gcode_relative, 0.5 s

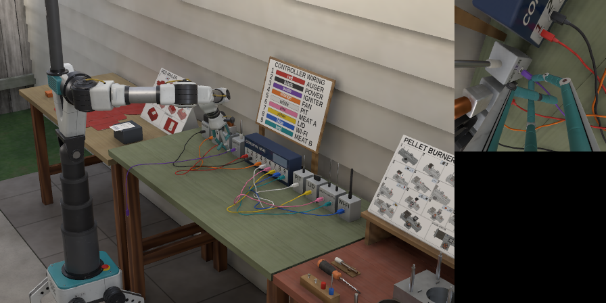R 703 -156 49, 41 3 -91, -91 -7 -41, 35, tips 0 53 154, 4 7 199, -6 7 199. Base. Camera -788 -2753 1330, 45 80 -40, 87 -50 0

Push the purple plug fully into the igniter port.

G91 G1 X1.9 Y0.5 Z-0.8 A0.1 B0.0 C0.0 S48.4
M100 (index) -7.5 -20.5 -7.1
M100 (middle) 9.5 -19.9 -9.0
